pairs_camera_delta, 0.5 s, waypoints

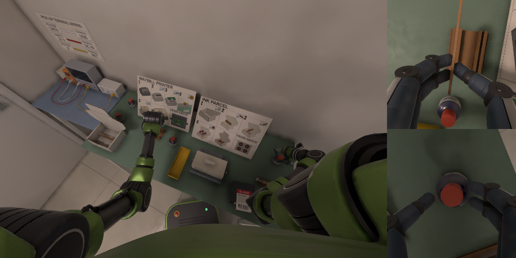R 533 171 904, 12 33 94, 69 65 -32, 44, tips 0 -31 145, 12 30 146, -12 30 146. L -248 -3 946, -35 45 82, 34 -76 56, 0, tips 0 9 144, 12 -5 146, -12 -6 146. Base. Camera 929, 0 -51 -86

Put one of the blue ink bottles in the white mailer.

R: position x=+0 y=+0 z=+0 grip=-35 thumb thumb_x=+0 thumb_y=+15 thumb_z=-2 index index_x=+0 index_y=-13 index_z=-2 middle middle_x=+0 middle_y=-13 middle_z=-2 | L: position x=+0 y=+0 z=+0 thumb thumb_x=+0 thumb_y=-14 thumb_z=-7 index index_x=+0 index_y=+13 index_z=-6 middle middle_x=+0 middle_y=+12 middle_z=-5 | base forward=+0 left=+0 turn_left=+0.0
